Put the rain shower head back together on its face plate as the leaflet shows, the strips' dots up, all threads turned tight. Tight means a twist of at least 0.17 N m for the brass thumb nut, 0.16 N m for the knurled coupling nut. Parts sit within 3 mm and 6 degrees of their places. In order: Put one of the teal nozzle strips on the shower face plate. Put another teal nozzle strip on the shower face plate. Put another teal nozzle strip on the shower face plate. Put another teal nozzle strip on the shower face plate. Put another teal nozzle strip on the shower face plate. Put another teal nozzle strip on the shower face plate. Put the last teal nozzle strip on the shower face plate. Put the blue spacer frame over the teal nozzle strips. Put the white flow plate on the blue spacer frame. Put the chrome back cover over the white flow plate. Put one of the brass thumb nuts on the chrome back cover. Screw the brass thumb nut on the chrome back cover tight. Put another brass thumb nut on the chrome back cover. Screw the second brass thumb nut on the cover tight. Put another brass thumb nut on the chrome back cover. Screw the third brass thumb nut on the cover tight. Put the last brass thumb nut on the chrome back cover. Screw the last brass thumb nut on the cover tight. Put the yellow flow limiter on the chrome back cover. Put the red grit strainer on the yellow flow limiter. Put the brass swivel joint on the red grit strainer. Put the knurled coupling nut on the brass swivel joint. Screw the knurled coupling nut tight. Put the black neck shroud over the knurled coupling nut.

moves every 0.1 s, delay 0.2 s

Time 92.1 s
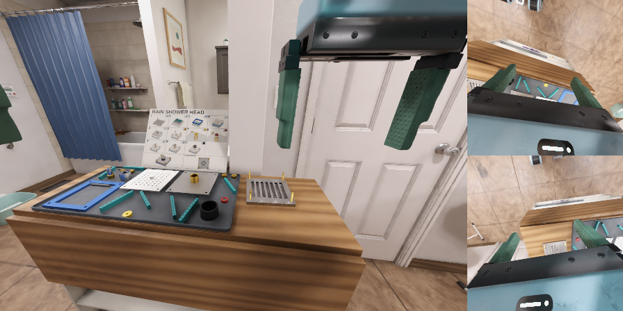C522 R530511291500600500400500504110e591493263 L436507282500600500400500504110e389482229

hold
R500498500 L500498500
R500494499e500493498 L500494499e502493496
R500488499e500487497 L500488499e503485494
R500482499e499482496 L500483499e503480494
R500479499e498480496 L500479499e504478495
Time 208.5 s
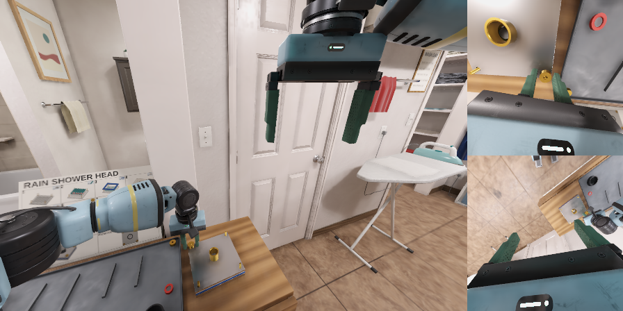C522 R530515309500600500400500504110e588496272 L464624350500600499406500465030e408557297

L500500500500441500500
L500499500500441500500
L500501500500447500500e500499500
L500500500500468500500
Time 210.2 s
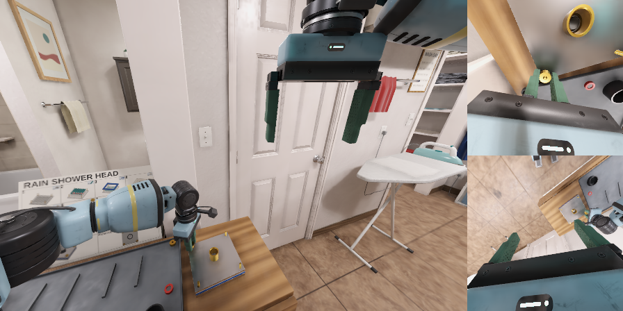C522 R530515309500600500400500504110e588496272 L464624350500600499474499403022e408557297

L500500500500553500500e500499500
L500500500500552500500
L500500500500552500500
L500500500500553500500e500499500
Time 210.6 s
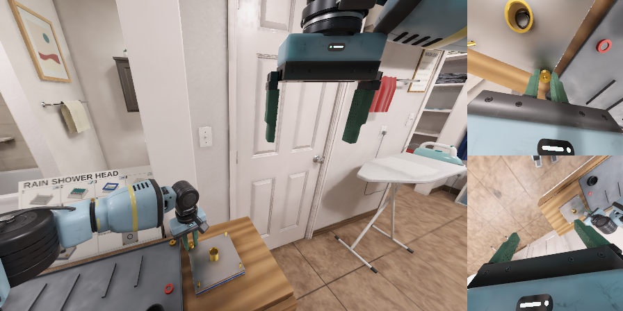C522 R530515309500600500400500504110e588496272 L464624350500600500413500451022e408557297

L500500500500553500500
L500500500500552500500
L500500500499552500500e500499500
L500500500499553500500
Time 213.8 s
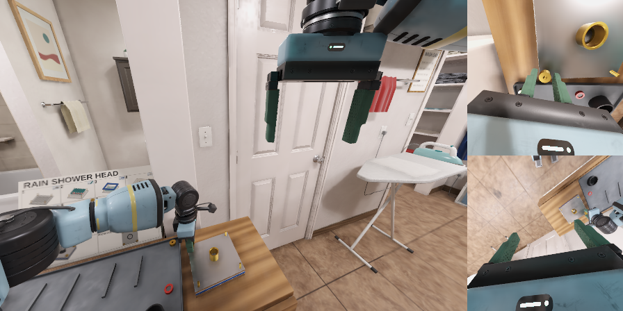C522 R530515309500600500400500504110e587496272 L464624350500600500513500401031e408557297

hold
hold
hold
L500500500500515500500
L500500500500539500500
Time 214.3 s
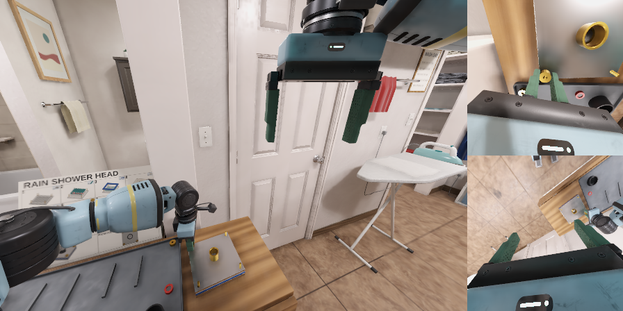C522 R530515309500600500400500504110e588496272 L464624350500600500513500401021e408557297

L500500500500554500500e500498500
L500500500500558500500
L500500500500558500500
L500500500500558500500e500499500
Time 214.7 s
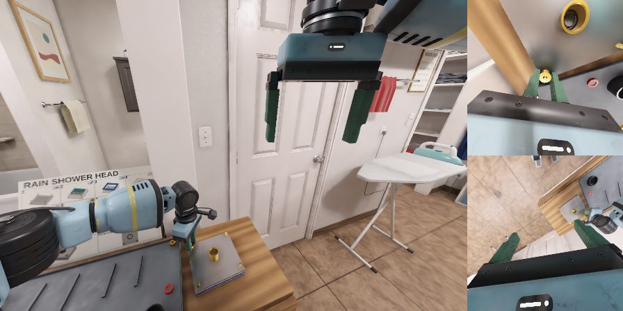C522 R530515309500600500400500504110e588496272 L464624350500600500465500406021e408557297

L500500500500558500500
L500500500500558500500
L500500500500558500500e501499501
L500500500500559500500
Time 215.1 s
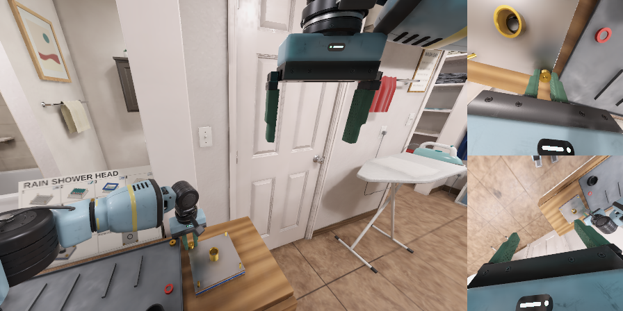C522 R530515309500600500400500504110e588496272 L464624350500600500406500467021e408557297

L500500500500559500500
L500500500500558500500e500499500
L500500500500558500500
L500500500500558500500
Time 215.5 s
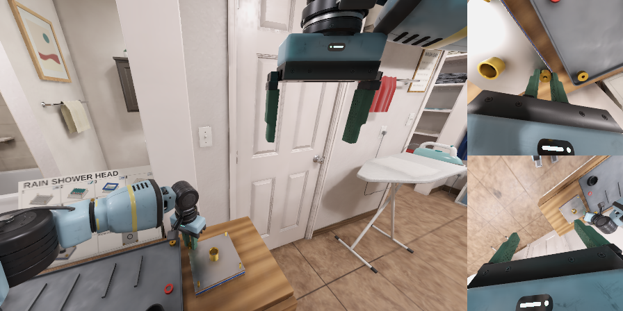C522 R530515309500600500400500504110e588496272 L464624350500600500414500551021e408557297

L500500500500558500500e502499501
L500500500500558500510
L500500500500544500509
L500500500500520501500
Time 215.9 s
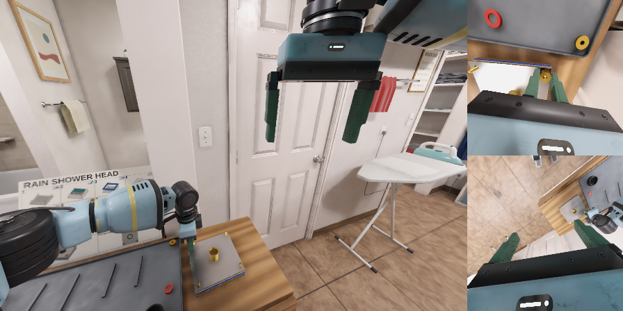C522 R530515309500600500400500504110e588496272 L464624350500600500484500599021e408557297

L500500501500489501500
L500500500500461500500e501498501
L500500499500446500500
L500499500500442500500
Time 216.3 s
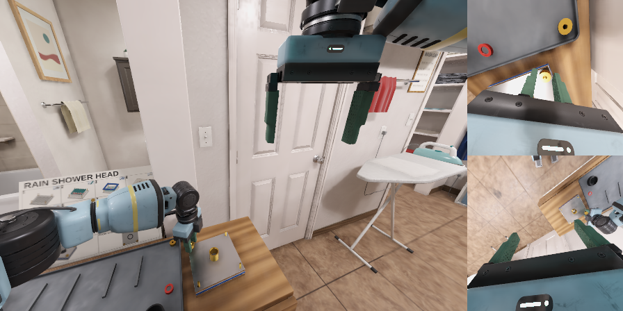C522 R530515309500600500400500504110e588496272 L464624351500600500515500599030e409557297

L500500500500441500500e500500500
L500501500500441500500
L501500500500442500500
L500500500500442500500e500499500
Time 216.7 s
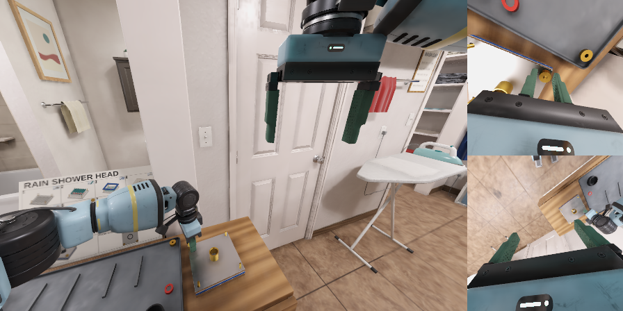C522 R530515309500600500400500504110e588496272 L464624350500600500436500577030e408557297

L500500500500441500500
L500500500501441500500
L500501500500442500500e500499500
L500499500500442500500
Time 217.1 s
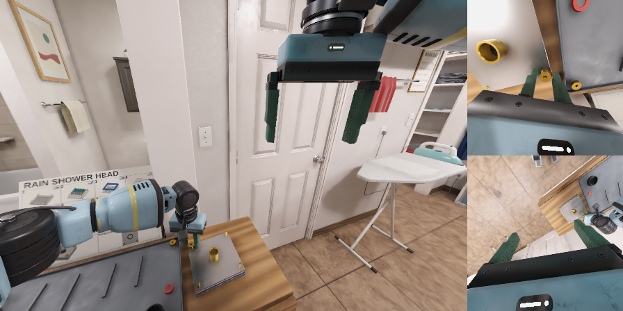C522 R530515309500600500400500504110e588496272 L464624350500600500400500500030e408557297

L500499500500441500500
L500501500500441500500e500500500
L500500500500442500500
L500499500500442500500
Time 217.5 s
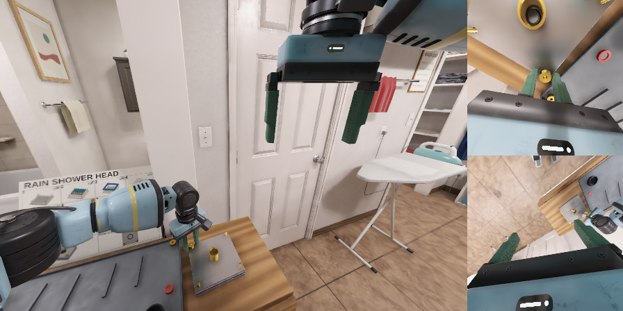C522 R530515309500600500400500504110e588496272 L464624350500600500437500423030e408558297

L500501500500456500500e500499500
L500500500500480500500
hold
hold
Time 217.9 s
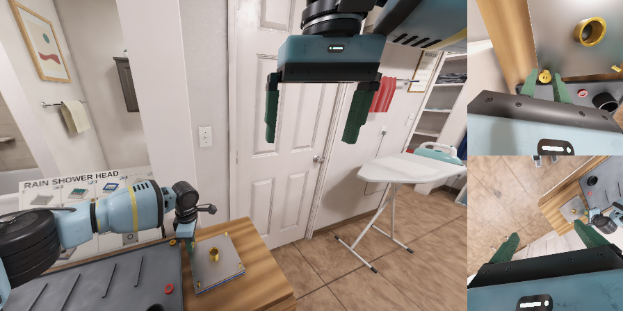C522 R530515309500600500400500504110e588496272 L464624350500600499506499400030e408557297

L500500500500500500469
hold
hold
hold
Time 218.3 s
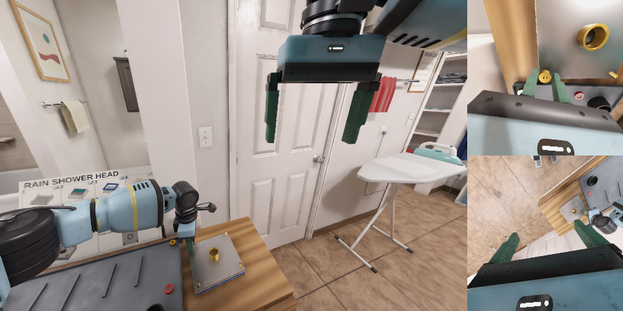C522 R530515309500600500400500504110e588496272 L464624350500600499515499401022e408557297

L500500500500501500500
L500500500500516500500
L500500500500539500500
L500500500500553500500
L500500500500557500500e500498501
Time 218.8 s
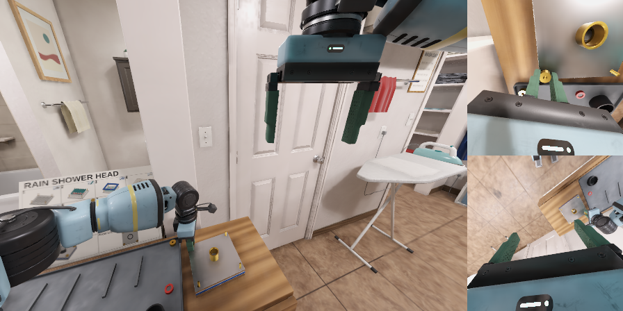C522 R530515309500600500400500504110e588496272 L464624350500600499512499401020e408557297

L500500500500558500500
L500500500500559500500
L500500500500559500500e500499500
L500500500500558500500
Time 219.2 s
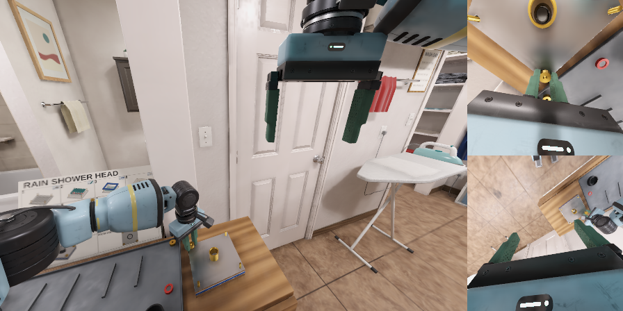C522 R530515309500600500400500504110e587496272 L464623350500600500430500428020e408557297

L500500500500558500500
L500500500500558500500e501499500
L500500500500558500500
L500500500500558500500
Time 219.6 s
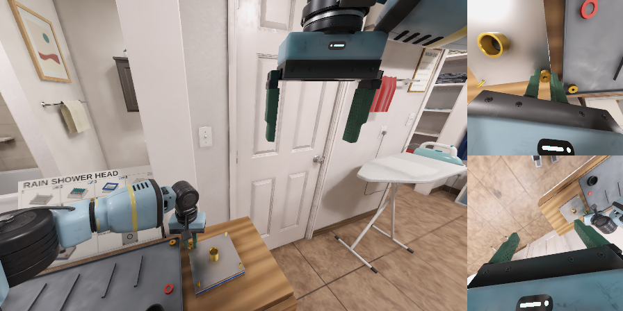C522 R530515309500600500400500504110e587496272 L464624350500600500400500508020e408557297

L500500500499559500500e501499501
L500500500499559500500
L500500500500558500500
L500500500500558500510e500500500
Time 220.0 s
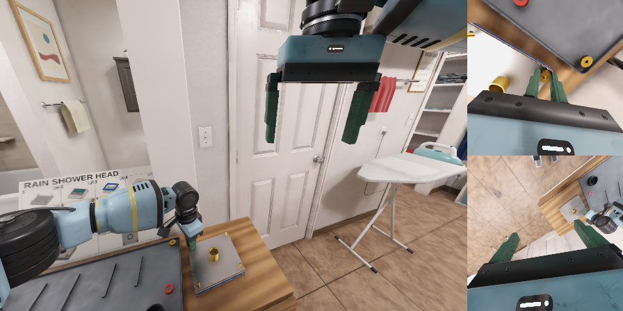C522 R530515309500600500400500504110e588497272 L464624350500600500434500575020e408557297

L500500500500543500500
L500500500500519500500
L500501500500491500500
L500500501500466500500
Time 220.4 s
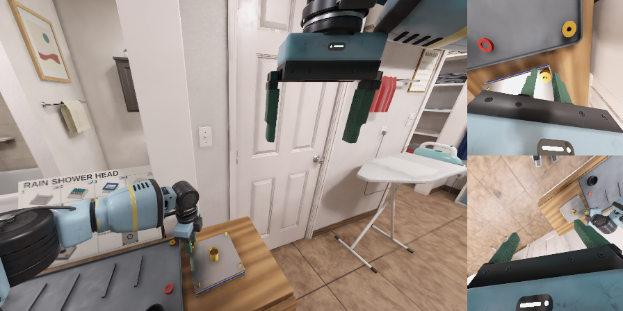C522 R530515309500600500400500504110e588496272 L464624350500600500518500598030e408557297

L500500500500452500500e500498500
L501500500500448500500
L501500500500447500500
L500500500500447500500e500499500
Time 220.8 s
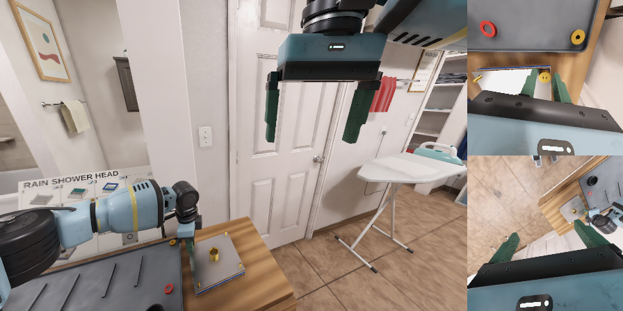C522 R530515309500600500400500504110e588496272 L464624350500600500479500598030e408557297

L499500500500448500500
L500500500501448500500
L500501500500448500500e500500500
L500500500500448500500
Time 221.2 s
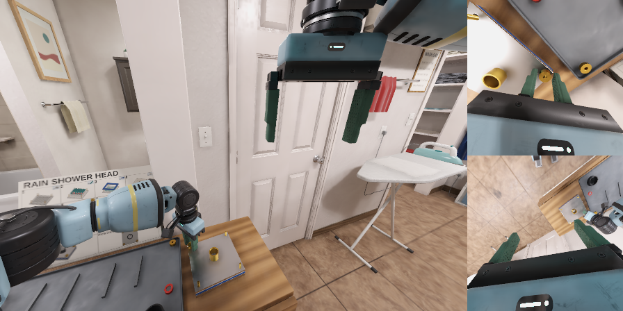C522 R530515309500600500400500504110e588496272 L464624350500600500421500561030e408557297

L500499500500448500500
L500500499500448500500e500499500
L500500500500448500500
L500500501500448500500
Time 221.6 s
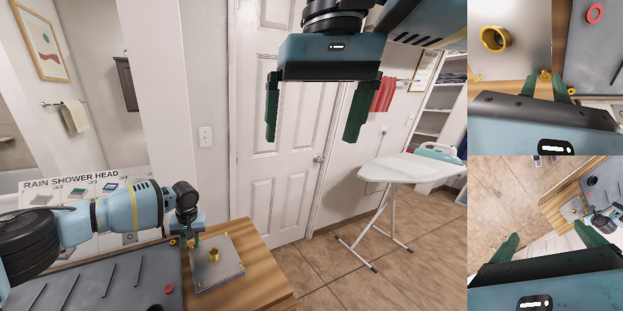C522 R530515309500600500400500504110e587496272 L464624350500600500402500478030e408557297

L500501500500447500500e500500500
L500500500500447500500
L500499500500448500500
L500500500500448501500e500499500
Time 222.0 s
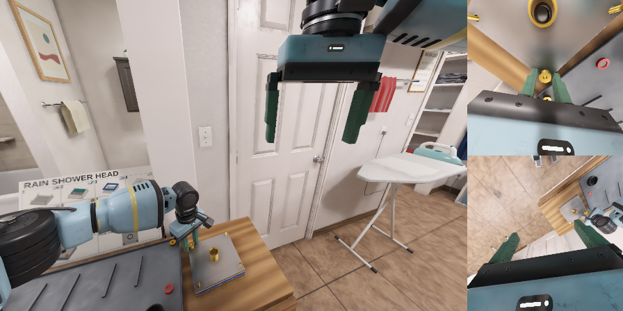C522 R530515309500600500400500504110e588496272 L464624350500600499447500415030e408557297

L500500500501461501500
L500500500501483500500
hold
L500500500
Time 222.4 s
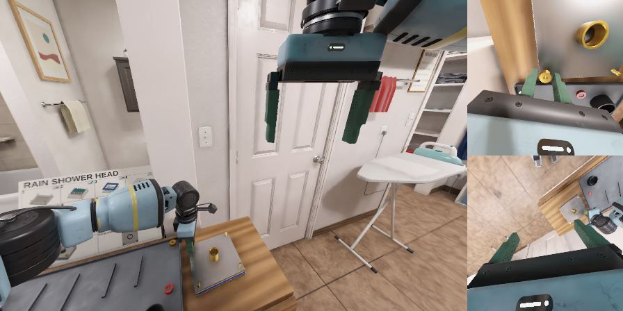C522 R530515309500600500400500504110e588496272 L464624350500600500515500401030e408557297

L500500500499500500470
hold
hold
hold
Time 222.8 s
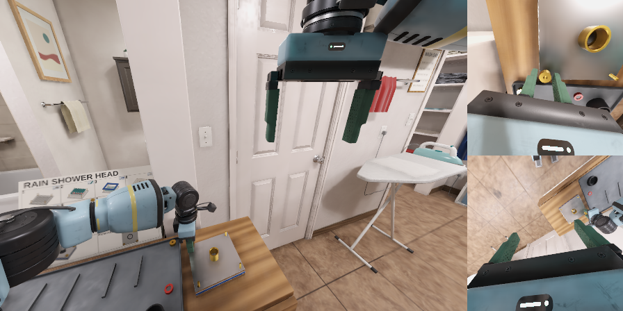C522 R530515309500600500400500504110e588496272 L464624350500600500518500402030e408557297

hold
L500500500500514500500
L500500500500534500500
L500500500500547500500e500498500
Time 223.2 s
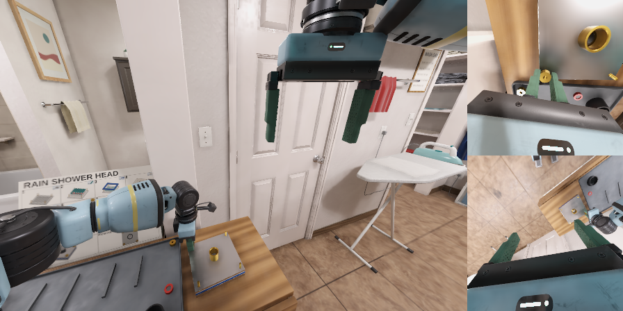C522 R530515309500600500400500504110e588496272 L464624350500600499516499401020e408557297

L500500500500550500500
L501500500500551500500
L501500500500551499500
L501500500500551499500e500498500
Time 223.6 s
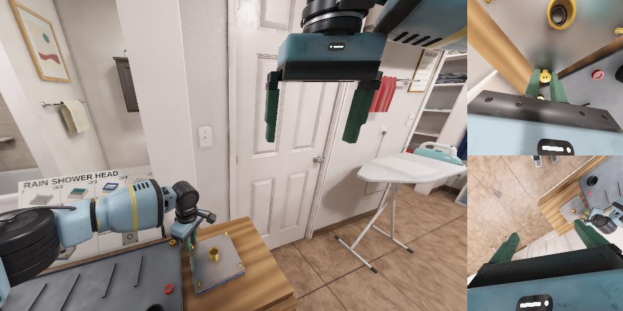C522 R530515309500600500400500504110e587496272 L464624350500600500450500414020e408557297

L501500500500551500500
L501500500500544500500
L501500500500532500500
L501500500500524500500
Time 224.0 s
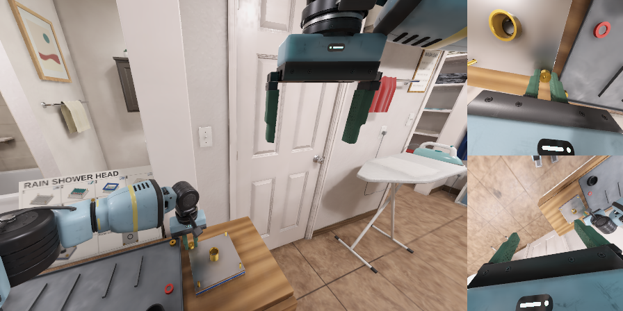C522 R530515309500600500400500504110e588496272 L464624350500600500404500472020e408557297

L501500500500522500500
L501500500500522500500e501497501
L501500500500522500500
L501500500500523500500
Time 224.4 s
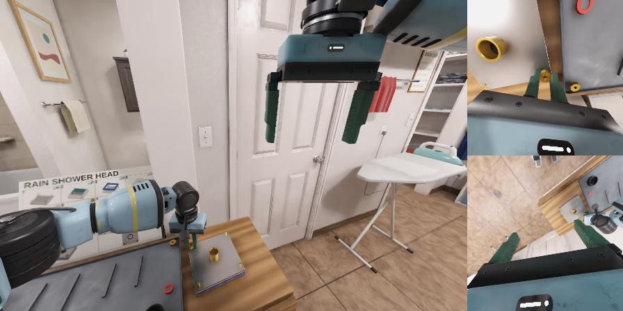C522 R530515309500600500400500504110e588496272 L464624350500600500400500505020e408558297

L501500500500523500500
L501500500500522500500
L501500500500522500500
L501500500500522500500
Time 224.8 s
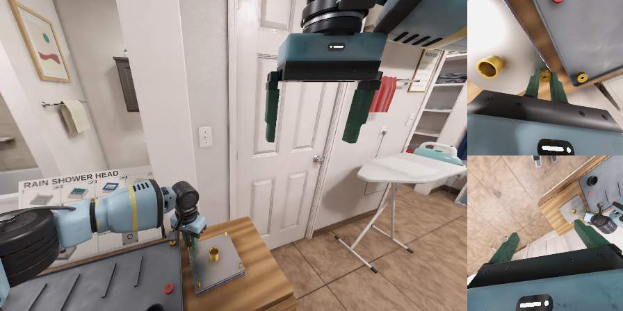C522 R530515309500600500400500504110e588496272 L464624350500600500409500542020e408557297

L501500500499522500500
L501500500499522500500e501497500
L501500500500522500500
L501500500500522500500
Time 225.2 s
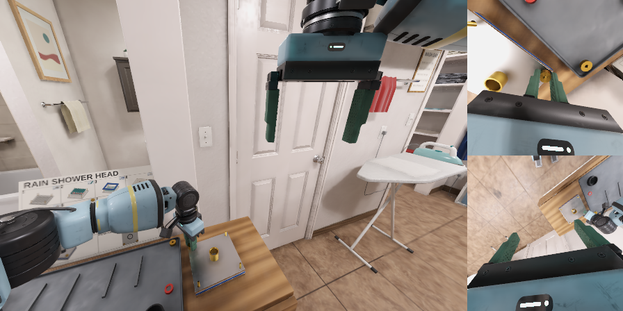C522 R530515309500600500400500504110e588496272 L464624350500600500428500570020e408558297

L501500500500523500500
L501500500500523500500
L501500500500522500500
L501500500500518500500
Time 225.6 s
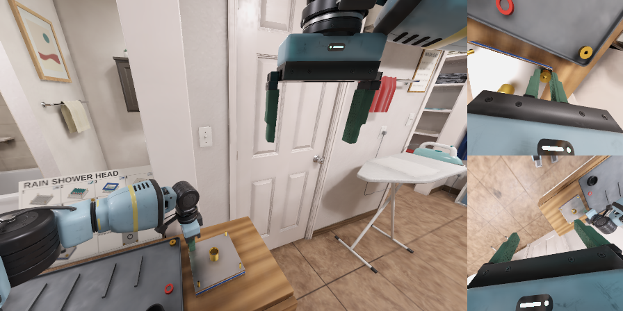C522 R530515309500600500400500504110e588496272 L464624350500600500455500590020e409557297

L501500500500513500500
L501500500500509499500
L500500500500496500500
hold
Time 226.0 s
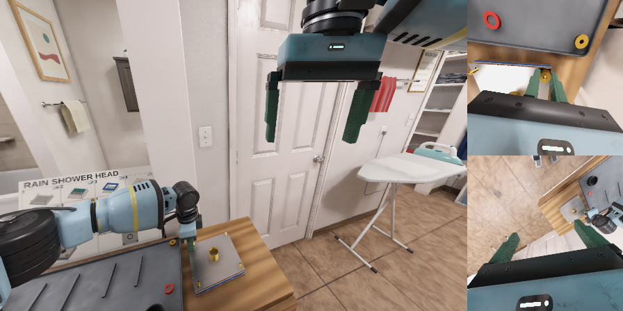C522 R530515309500600500400500504110e588496272 L464624350500600500476500597020e409558297

hold
hold
hold
L500500500500506500500
L500500500500512500500
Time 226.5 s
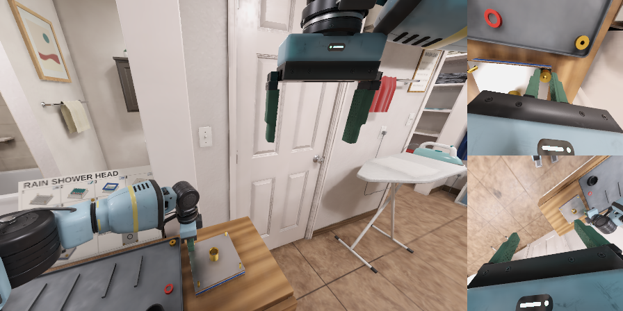C522 R530515309500600500400500504110e588496272 L464624350500600500473500596020e408558297

L500500500500510500500
hold
hold
L500500500500501500510
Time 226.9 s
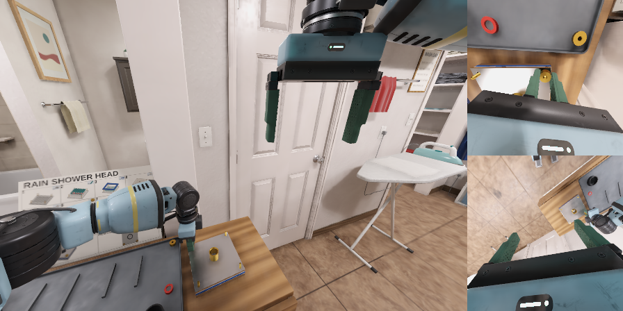C522 R530515309500600500400500504110e588496272 L464624350500600500484500599020e408558297

hold
hold
hold
hold
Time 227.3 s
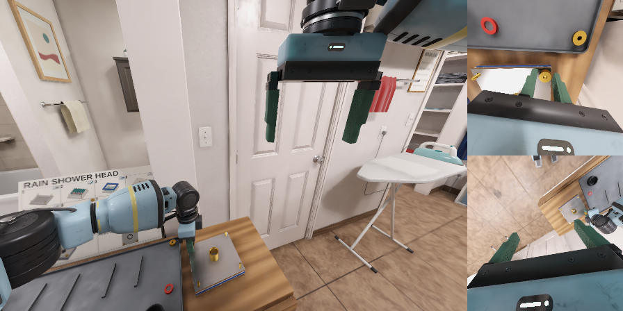C522 R530515309500600500400500504110e588496272 L464624350500600500485500599030e408558297

hold
L499490500
L495480499500500500506
L478481494500498500500e479487492
L459489488500496500500
L445495485500496500500
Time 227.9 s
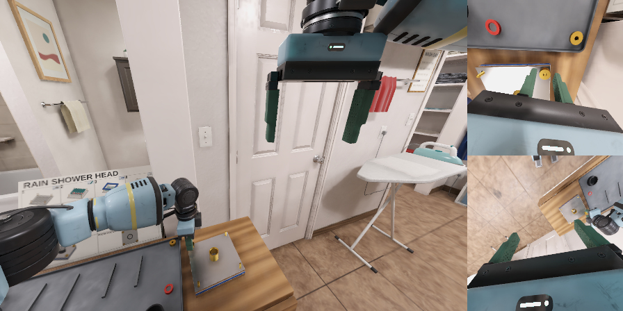C522 R530515309500600500400500504110e587496272 L463620350500600500485500599036e407556297

L439499484499496500500
L437500483499495500500e455497468
L437500482500495500500e458496465
L437499482500496500500e462498464
